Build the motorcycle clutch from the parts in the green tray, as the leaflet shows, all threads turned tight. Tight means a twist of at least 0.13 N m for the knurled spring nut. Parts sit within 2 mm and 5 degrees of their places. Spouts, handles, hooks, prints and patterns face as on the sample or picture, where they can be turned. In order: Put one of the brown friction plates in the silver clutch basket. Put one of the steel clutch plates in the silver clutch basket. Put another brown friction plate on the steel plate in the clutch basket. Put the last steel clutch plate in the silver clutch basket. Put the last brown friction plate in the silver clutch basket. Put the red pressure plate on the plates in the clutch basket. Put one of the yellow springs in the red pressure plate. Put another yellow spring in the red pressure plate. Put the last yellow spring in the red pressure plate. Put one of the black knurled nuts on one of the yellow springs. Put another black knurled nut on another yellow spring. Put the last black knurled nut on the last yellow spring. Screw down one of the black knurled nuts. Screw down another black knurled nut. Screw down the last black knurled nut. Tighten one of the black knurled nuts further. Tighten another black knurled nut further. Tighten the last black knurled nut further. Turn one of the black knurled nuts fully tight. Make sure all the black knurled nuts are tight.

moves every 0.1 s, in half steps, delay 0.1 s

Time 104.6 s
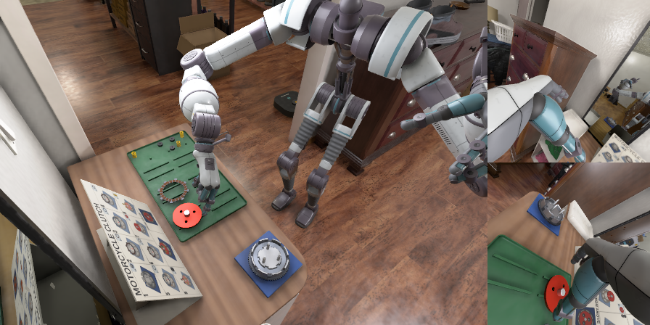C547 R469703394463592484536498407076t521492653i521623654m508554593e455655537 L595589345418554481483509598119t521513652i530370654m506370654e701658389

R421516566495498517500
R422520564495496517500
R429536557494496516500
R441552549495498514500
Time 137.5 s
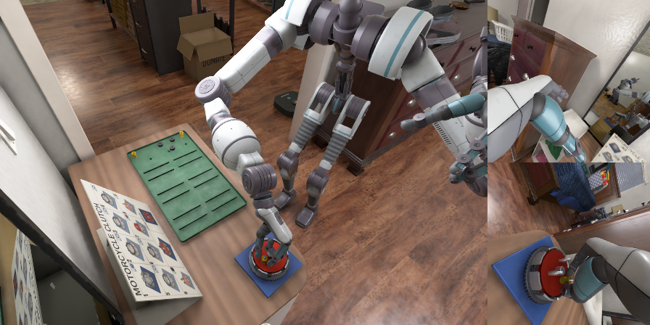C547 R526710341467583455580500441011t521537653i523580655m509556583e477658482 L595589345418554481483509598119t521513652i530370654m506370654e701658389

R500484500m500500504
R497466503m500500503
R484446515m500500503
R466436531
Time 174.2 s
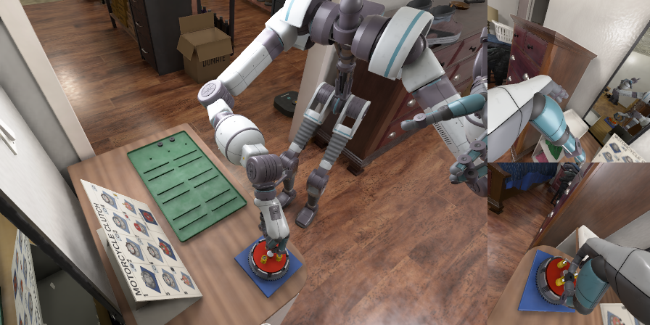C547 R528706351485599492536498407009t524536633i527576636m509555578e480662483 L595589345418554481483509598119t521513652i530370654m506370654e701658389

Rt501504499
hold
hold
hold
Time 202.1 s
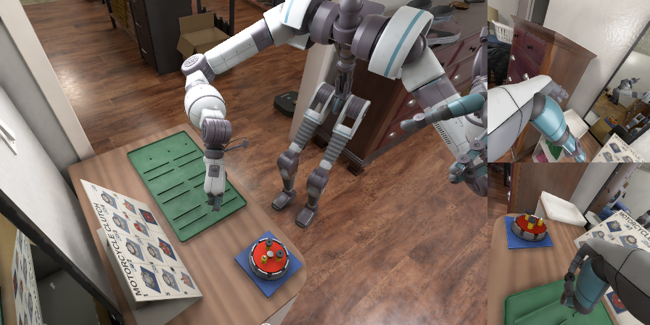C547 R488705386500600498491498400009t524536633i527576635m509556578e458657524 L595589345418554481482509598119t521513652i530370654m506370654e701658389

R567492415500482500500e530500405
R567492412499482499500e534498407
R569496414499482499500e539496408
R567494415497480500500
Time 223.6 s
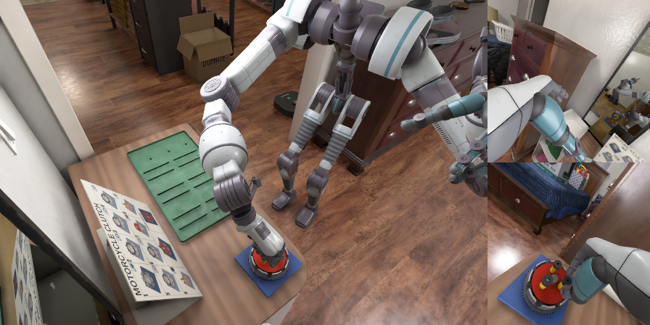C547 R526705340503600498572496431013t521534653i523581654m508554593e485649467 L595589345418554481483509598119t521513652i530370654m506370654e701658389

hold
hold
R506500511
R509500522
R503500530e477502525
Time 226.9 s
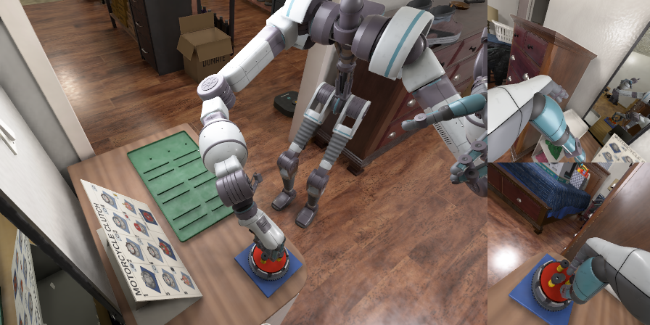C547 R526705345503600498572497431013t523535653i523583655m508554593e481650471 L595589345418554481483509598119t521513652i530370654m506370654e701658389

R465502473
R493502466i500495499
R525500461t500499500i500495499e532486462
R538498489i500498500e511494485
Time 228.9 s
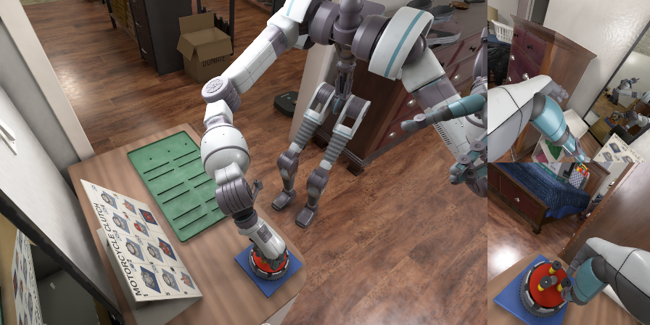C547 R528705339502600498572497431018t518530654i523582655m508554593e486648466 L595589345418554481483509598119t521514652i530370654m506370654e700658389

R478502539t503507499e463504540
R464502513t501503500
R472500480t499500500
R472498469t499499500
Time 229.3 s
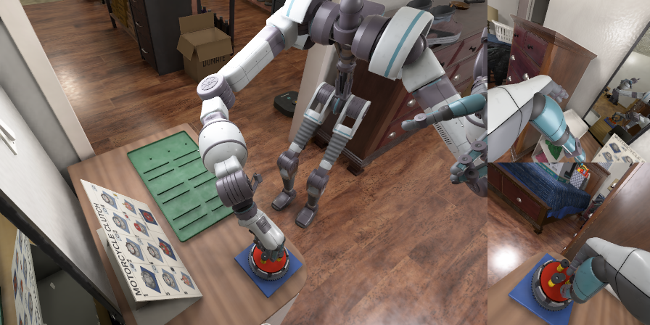C547 R526706345503600498572497431013t522535653i523583655m508554593e481649471 L595589345418554481483509598119t521514652i530370654m506370654e701658389

R465500473i499497499
R493502466
R527502462i500495499
R538500489i500499500
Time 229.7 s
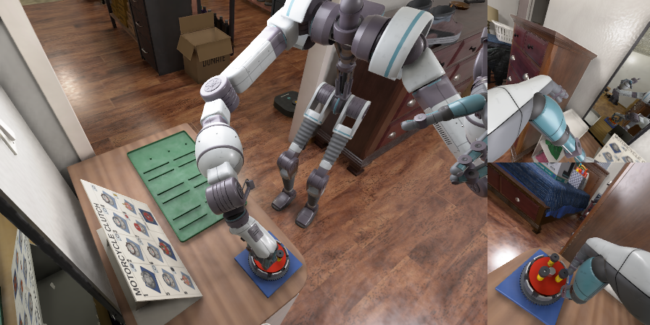C547 R521706338503600498572496431013t522534653i523583655m508554593e486648466 L595589345418554481483509598119t521513652i530370654m506370654e701658389

R528500523e481504521
R528500531t502501500i500501500
R534500525t504503500
R510500534t505505499
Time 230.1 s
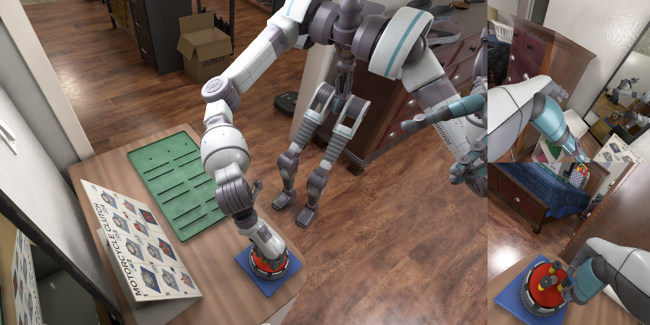C547 R527705339502600498572497431018t518530654i523582655m508554593e486648466 L595589345418554481483509598119t521514652i530370654m506370654e700658389

R478500539t503507499
R464502513t501503499
R474500478t499500500
R472500469
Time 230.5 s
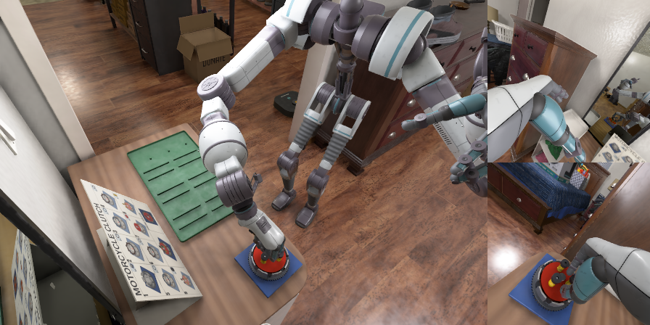C547 R526706345503600498572497431013t523535653i523583655m508554593e481650471 L595589345418554481483509598119t521514652i530370654m506370654e701658389

R465500473
R492502468i500496499e520484472
R525500461i500495499
R536498487i500498500
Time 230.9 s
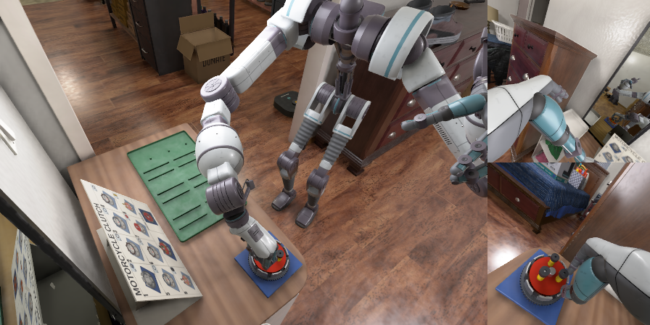C547 R522706338503600498572496431014t522534653i523583655m508554593e486648466 L595589345418554481483509598119t521513652i530370654m506370654e701658389

R528500523
R530500533i500501500
R534500525t504503500
R508500532
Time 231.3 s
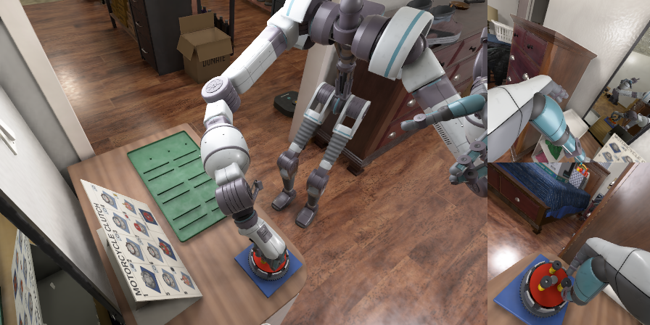C547 R528706339502600498572497431018t518530654i523582655m508554593e486648466 L595589345418554481483509598119t521514652i530370654m506370654e700658389

R478500539t503506499e463504540
R465500514t501503499e481496518
R474500478t500501500i500499500e511490483
R472500469t499499500
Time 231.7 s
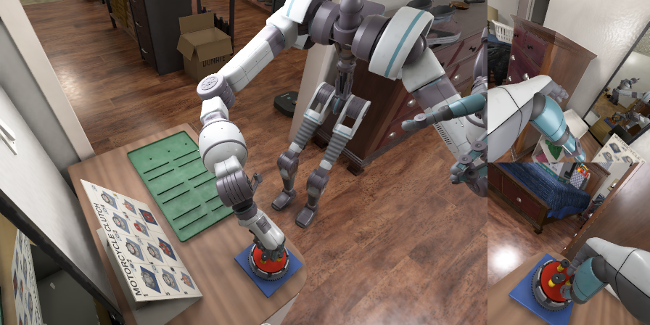C547 R526705344503600498573496431013t522535653i523583655m508554593e482649470 L595589345418554481483509598119t521514652i530370654m506370654e701658389

R461502478
R470500491
Ri500495499
R496500502i500495499
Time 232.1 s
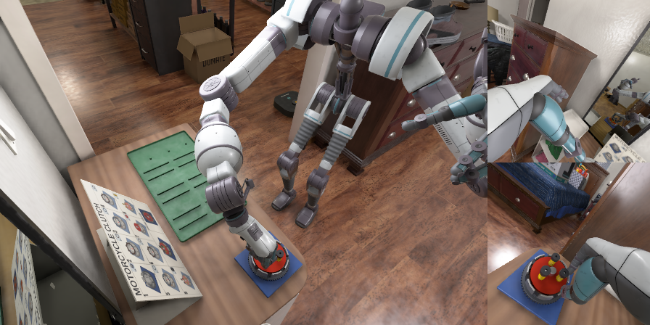C547 R520705340503600498573497431015t522534653i523585655m508554593e484648468 L595589345418554481483509598119t521514652i530370654m506370654e701658389

Ri500494499
hold
R507500495
R526500475i500495499
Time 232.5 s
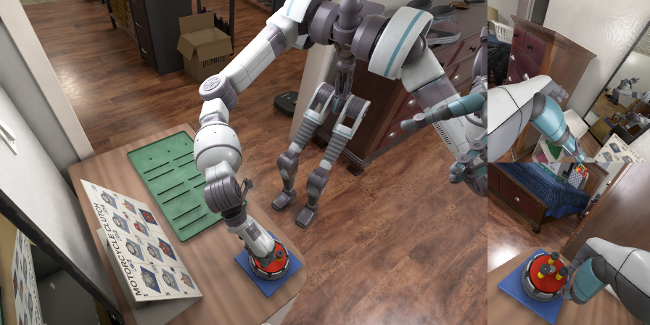C547 R520705340503600498572497431014t522534653i523583655m508554593e484648468 L595589345418554481483509598119t521514652i530370654m506370654e701658389

R540500466i500496500
R538500494i500500501
R526500524i500503500
R531500531i500503500e478506524
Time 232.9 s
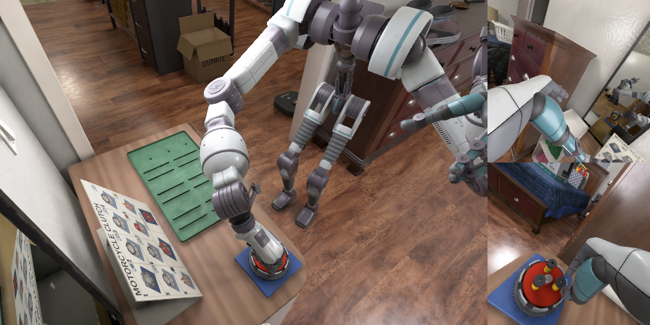C547 R526705336503600498573497431014t519532653i523579655m508554593e488647463 L595589345418554481483509598119t521514652i530370654m506370654e701658389

R532500521t504504500
R512500511t504506500
R486502506t503508499
R474504498
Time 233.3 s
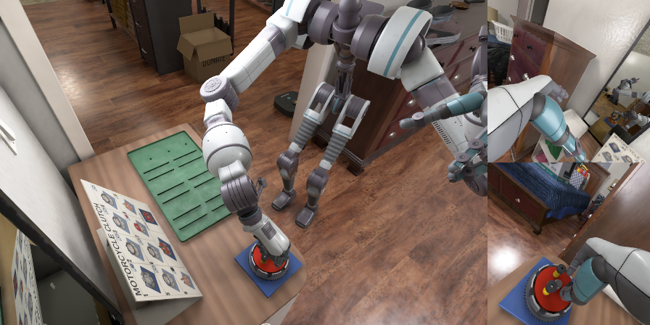C547 R530705341502600498572497431016t521531654i523581655m508554593e485648467 L595589346418554481483509598119t521514652i530370654m506370654e700658389

R477504492t501505499
R488502495t499503500
hold
Rt498501500
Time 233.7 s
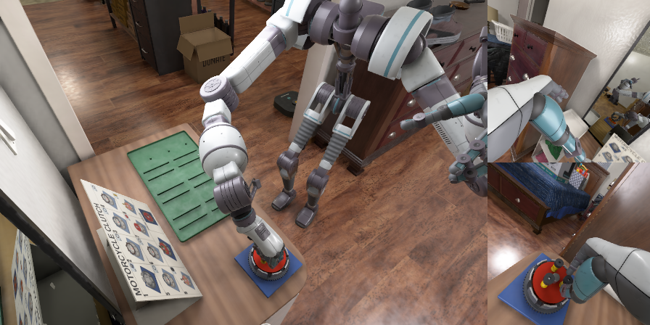C547 R526706340503600498572497431011t524536653i523581655m508554593e485648467 L595589345418554481483509598119t521514652i530370654m506370654e701658389

Rt498500500
Rt498500500
Rt498500500
R500496500500502500500t499499500
R500484500500506500500
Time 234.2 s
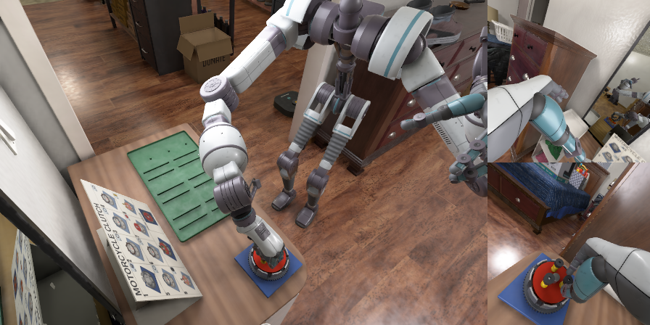C547 R526706340503600498572497431011t521536653i523581655m508554593e485648467 L595589345418554481483509598119t521514652i530370654m506370654e701658389

R500472500500514500500
R503472500500524500500t500499500
R504478501500534500500
R511484502500538500500
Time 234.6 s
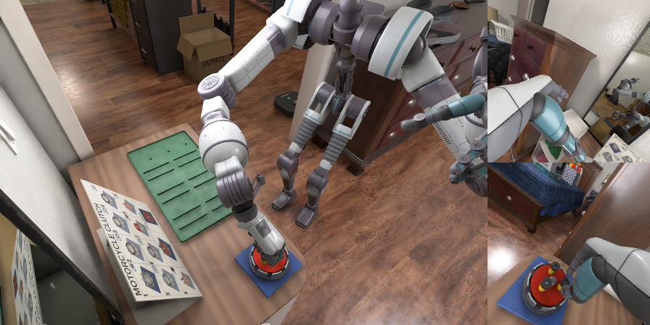C547 R526702340503600498565497424012t521535653i523581655m508554593e482647469 L595589345418554481483509598119t521514652i530370654m506370654e701658389

R514488505500538500500e479490516
R520494505499538501500
R519498503499538501500
R521502503499538499500
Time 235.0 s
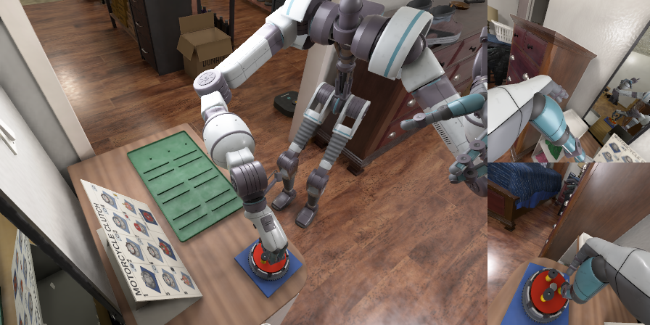C547 R529699341501600497541497409013t521534653i523581655m508554593e478645472 L595589345418554481483509598119t521514652i530370654m506370654e701658389

R521500503499538499500
R523500505500538500500
R523500505501538501500
R523502505500538500500
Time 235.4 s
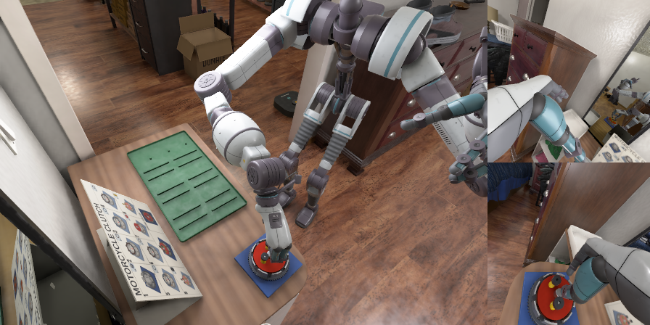C547 R533699342501600496514496401013t521534653i523581655m508554593e479648473 L595589345418554481483509598119t521514652i530370654m506370654e701658389

R519506503500540500500e518514489
R514514502501538501500
R510520501500532503500
R506528503500520503500
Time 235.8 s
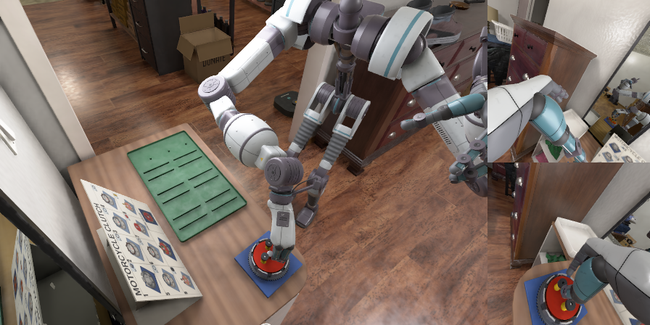C547 R537700342500600497485497401013t521534653i523581655m508554593e483651471 L595589345418554481483509598119t521514652i530370654m506370654e701658389

R503526503
R500514500
hold
hold
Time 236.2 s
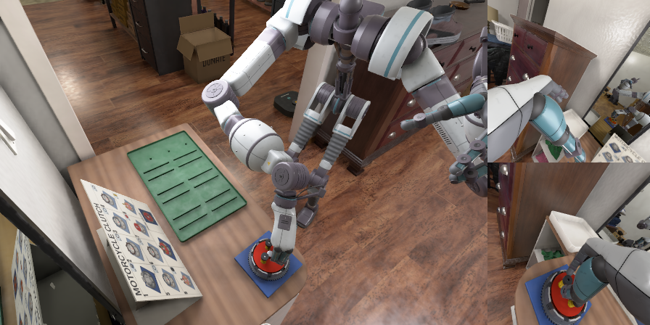C547 R537705343499600497476496403013t521534653i523581655m508554593e485655471 L595589345418554481483509598119t521514652i530370654m506370654e701658389

R513500501
R524500503
R529500510
R519500518
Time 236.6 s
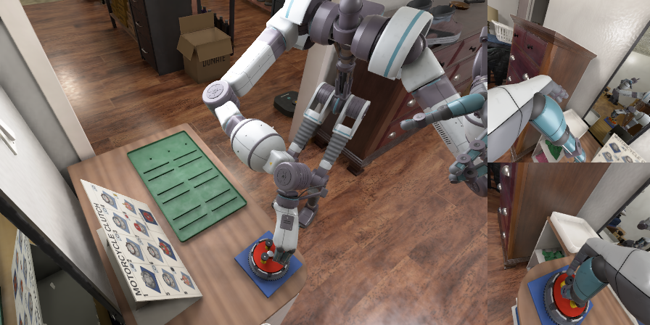C547 R540705343499600497477496403013t521534653i523581655m508554593e486655470 L595589345418554481483509598119t521514652i530370654m506370654e701658389

R493502510
R466502501e484492512
R455500507e475490521
R457502517i499498500e474494525
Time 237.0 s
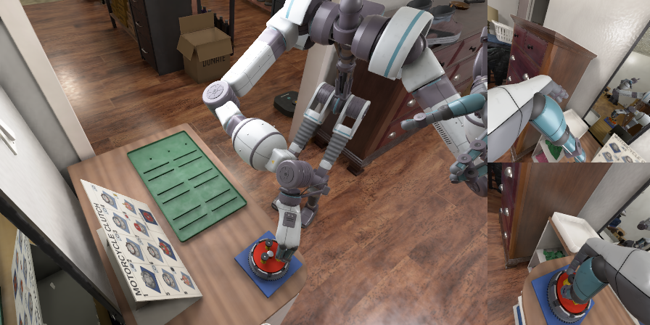C547 R540705345499600496477496403014t521534653i524584655m508554593e485656471 L595589345418554481483509598119t521514652i530370654m506370654e701658389

R468502490i499495499e492494503
R481500455i500495499e515490475
R507498460i500498500e523492472
R532500486500500500500e518500484
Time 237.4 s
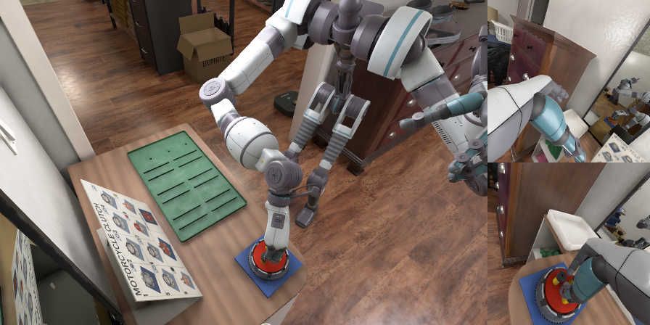C547 R533705342499600497477496403014t522534654i523582655m508554593e484654472 L595589346418554481483509598119t521514652i530370654m506370654e701658389

R544500491i500501500
R540500486t505504500
R532498510t506507499
R522500542t504508498
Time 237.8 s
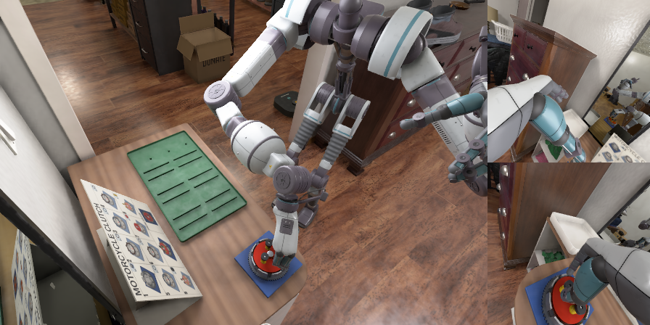C547 R540705339499600497477497403019t519528654i523582655m508554593e488654467 L595589346418554481483509598119t521514652i530370654m506370654e701658389

R493502537t501503499
R467500513t499500500e478494518
R458500510e474490519
R461502516i500497500e475494524
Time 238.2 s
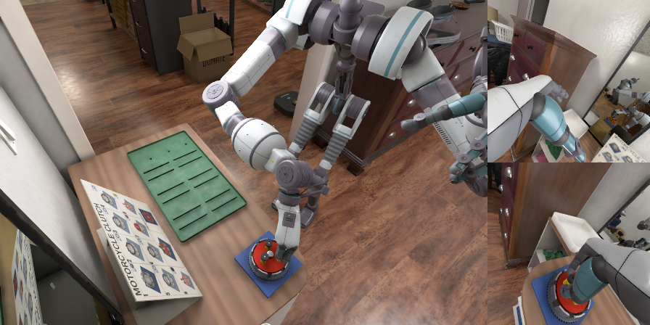C547 R540705345499600496477496403014t523535653i523585655m508554593e485656471 L595589345418554481483509598119t521514652i530370654m506370654e701658389

R470502488i500495499e494494503
R480498457t500499500i500494499e516488474
R507500463i500498499e521494471
R532500486e519502482
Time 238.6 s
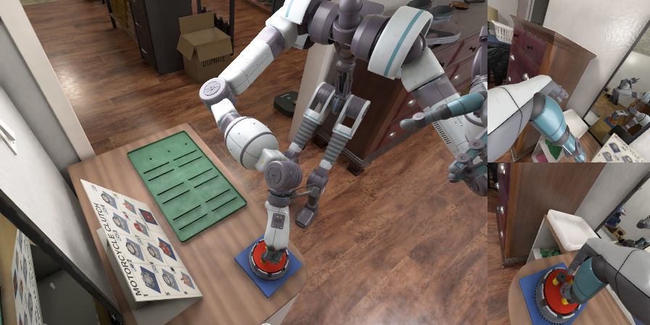C547 R533705342499600497477497403013t522534653i523582655m508554593e484654472 L595589346418554481483509598119t521514652i530370654m506370654e701658389

R542500490t501501500i500501500e523504481
R539500484t504504500e526502478
R533502511t505508500e507506498
R523502543t503509499e484512523
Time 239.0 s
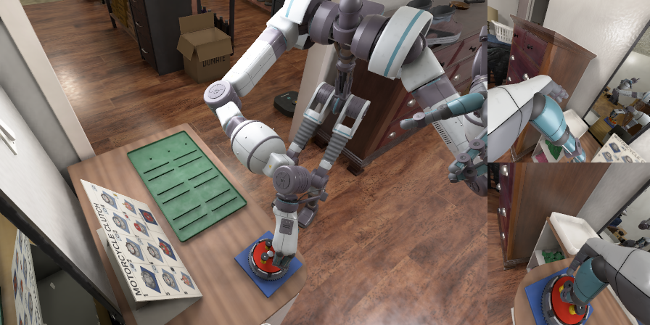C547 R539705339499600497477497403020t520528654i523582654m508554593e488654467 L595589346418554481483509598119t521514652i530370654m506370654e701658389

R493502537t501503499
R467500513t499500500
R458498510t499498500
R461502516
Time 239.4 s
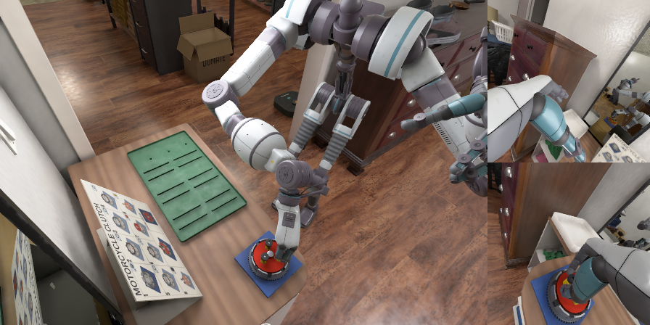C547 R538705345499600496477496403014t522535653i523586655m508554593e484655473 L595589345418554481483509598119t521514652i530370654m506370654e701658389

R470502488i500495499
R480500457i500494500e515486475
R507498463i500498500e520488469
R533502487e516498482
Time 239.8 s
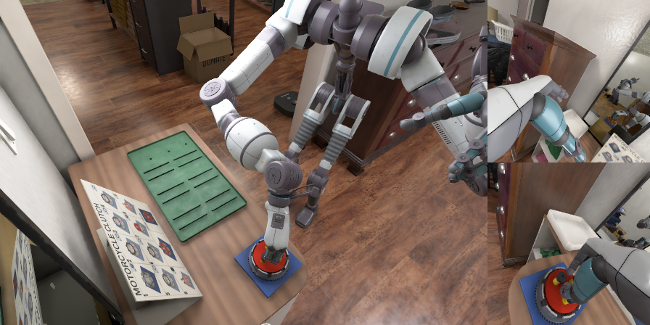C547 R533705342499600497477496403014t522534653i523582655m508554593e484654472 L595589346418554481483509598119t521514652i530370654m506370654e701658389

R544502491i500501500
R539498484t504504500
R532500510
R522500542t503508499
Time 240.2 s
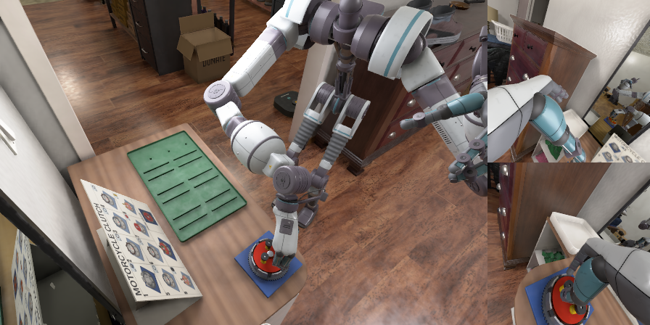C547 R541705339499600497477497403017t521530654i523582655m508554593e488655468 L595589346418554481483509598119t521514652i530370654m506370654e701658389

R493502537t501503500
R467500513t500501500
R458500510t499499500e477492519
R461502516e473492524
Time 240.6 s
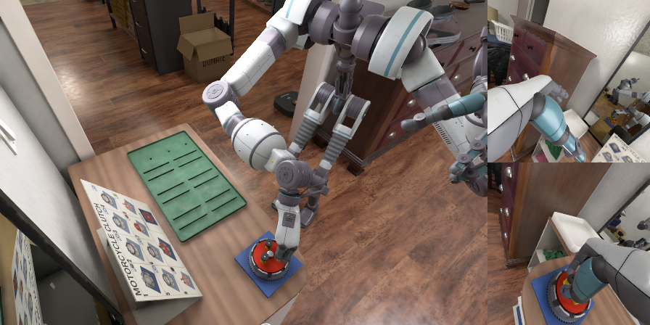C547 R540705345499600496477496403014t522535653i523585656m508554593e485656471 L595589345418554481483509598119t521514652i530370654m506370654e701658389

R470502488i500495499e493490502
R480500457i500495499e516488474
R507498463i500498500
R533502487
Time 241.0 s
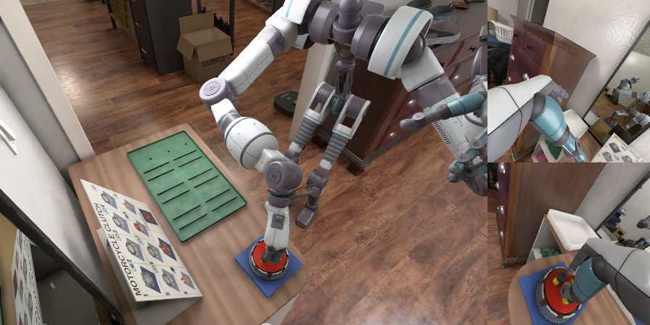C547 R533705342499600497477496403013t522534653i523582655m508554593e484654472 L595589346418554481483509598119t521514652i530370654m506370654e701658389

R542500490i500501500
R539498484
R532500510t505507500
R524500541t504509499e483510522
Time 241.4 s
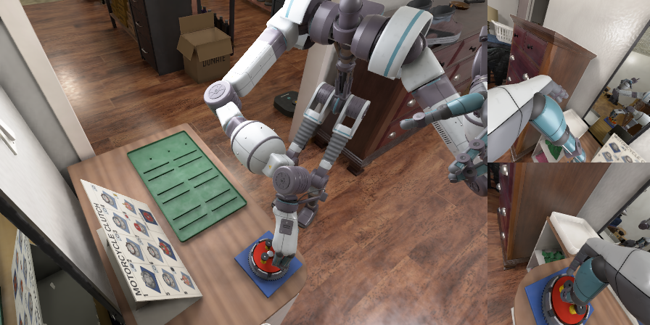C547 R539705339499600497477497403020t520528654i523582655m508554593e488654468 L595589346418554481483509598119t521514652i530370654m506370654e701658389

R493502537t502504499e476504526
R467500513t499500500e480496519
R458500510e478494521
R462502517e475498524
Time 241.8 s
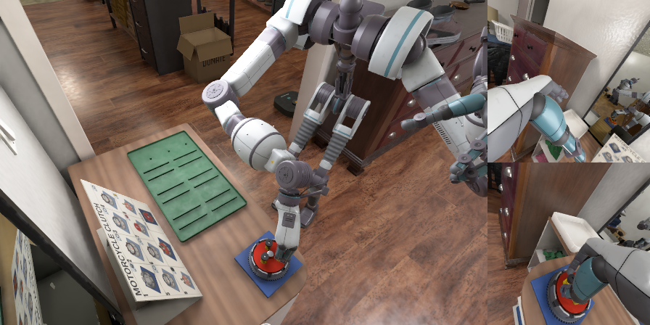C547 R539705345499600496477496403013t523536653i523585655m508554593e485655471 L595589345418554481483509598119t521514652i530370654m506370654e701658389

R468502490i500495499e493494502
R480500457i500494499e516490474
R508498461i500498500e523492472
R533500487
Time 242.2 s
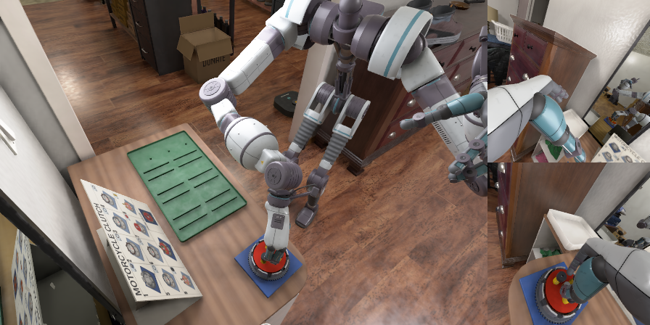C547 R533705341499600497477497403013t521534654i523581655m508554593e485653470 L595589346418554480483509598119t521514652i530370654m506370654e701658389

R542500490i500501500
R539500484t505503499
R532500510t506507499
R523502543t504509498e484510523
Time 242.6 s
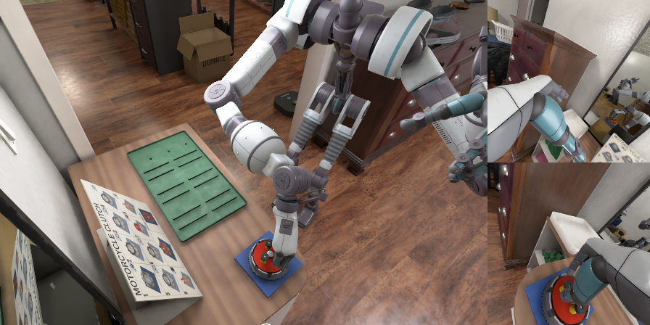C547 R540705339499600497477497403019t519528654i523582655m508554593e488654467 L595589346418554481483509598119t521514652i530370654m506370654e701658389

R493502537t501503499e476504526
R467500513t499500500e479496516
R458500510
R462502517
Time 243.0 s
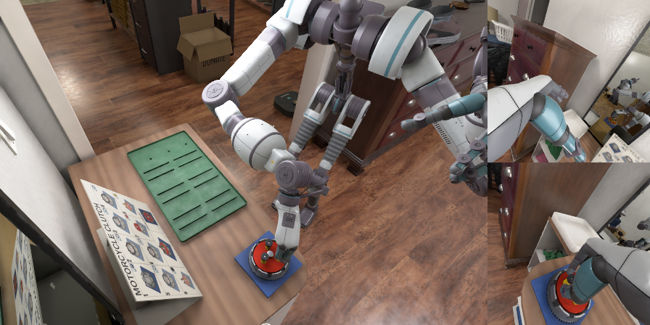C547 R538705345499600496477496403014t522535653i523586655m508554593e484655473 L595589345418554481483509598119t521514652i530370654m506370654e701658389

R470502488i499495499
R480500457i500494499
R507498463t499500500i500498500
R533500487e516498482
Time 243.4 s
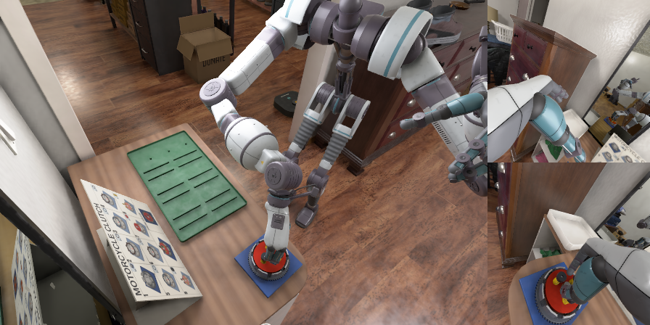C547 R533705342499600497477497403013t522534653i523582655m508554593e484654472 L595589346418554481483509598119t521514652i530370654m506370654e701658389

R542500490i500501500e519498479
R539500484t505503500
R532500510t506507499
R524500541t504509499
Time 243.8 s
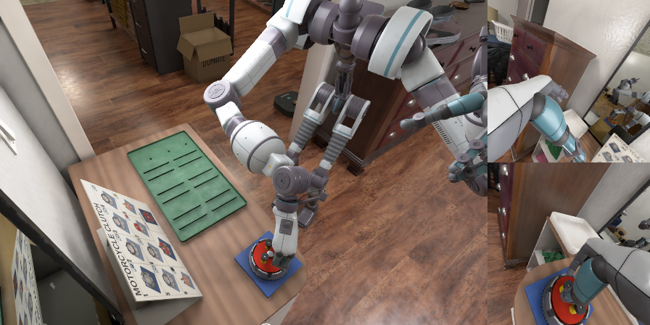C547 R539705339499600497477497403020t519528654i523582655m508554593e488654467 L595589346418554481483509598119t521514652i530370654m506370654e701658389

R493502537t501503499
R467500513t499500500
R458500510e475490521
R461502521e470492527
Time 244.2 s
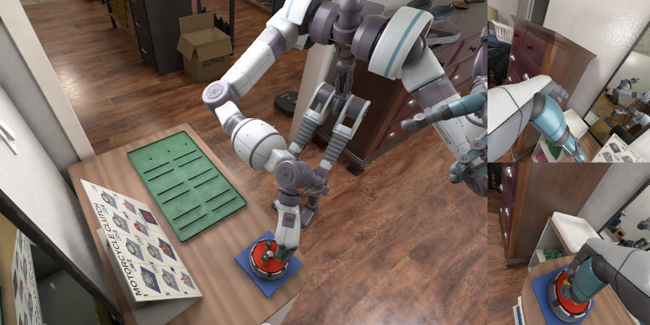C547 R538705345499600496477496403014t522535653i523585655m508554593e484655472 L595589345418554481483509598119t521514652i530370654m506370654e701658389

R475502521i499494499
hold
Ri500495499
R503500500i500495500
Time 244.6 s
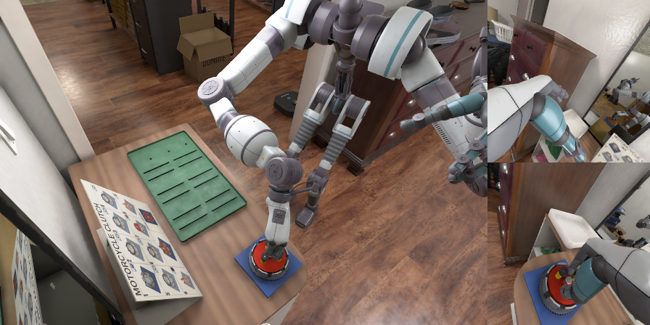C547 R534705348499600496477496403014t522534653i523584655m508554593e481655475 L594589345418554481483509598119t521514652i530370654m506370654e700658389

R501500496i500495500
R493500469
R489500447i500495499
R507500460t499500500i500499499
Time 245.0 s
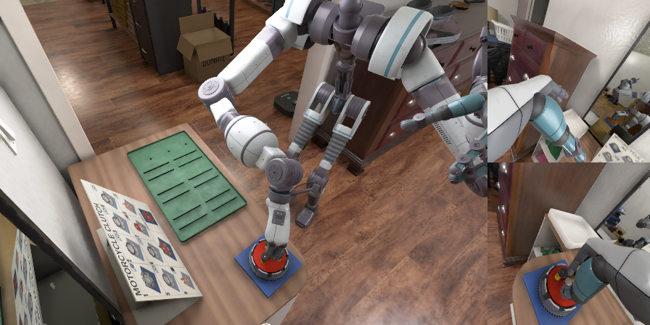C547 R534705345499600497477496403013t522534653i523580655m508554593e482655474 L595589345418554481483509598119t521514652i530370654m506370654e701658389

R531500487i499502500
R542498490i499503500
R539498484t505503500e522496476
R534498510t506507499i500502500
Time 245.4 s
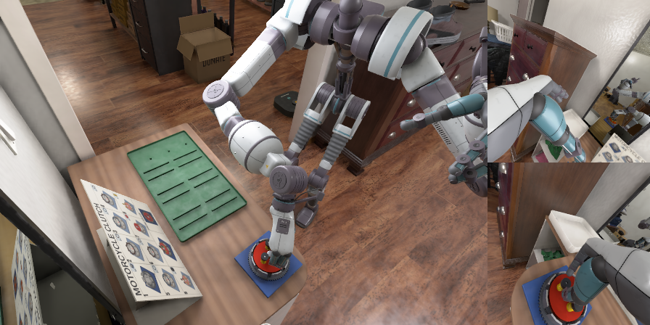C547 R537706340499600497477497403018t517528654i523580655m508554593e487655469 L595589345418554481483509598119t521514652i530370654m506370654e700658389

R524500541t505509499
R493502537t502504499
R465498514t499500500
R458500510
